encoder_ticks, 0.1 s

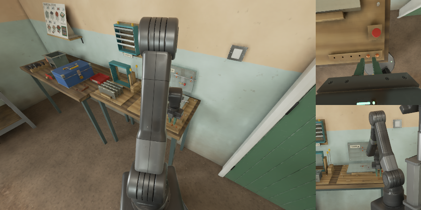R joints 16 39 104 0 37 23, 437 -176 55, 0 0 -100, -63 -78 0, 22. Torso joints 482. Base. Camera -86 -12 698, 73 -10 -68, -13 -99 0
2230,2492,3229,2049,2470,2310,22,482,0,0,2048

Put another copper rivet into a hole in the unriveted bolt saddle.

2231,2496,3230,2049,2466,2309,22,482,0,0,2048
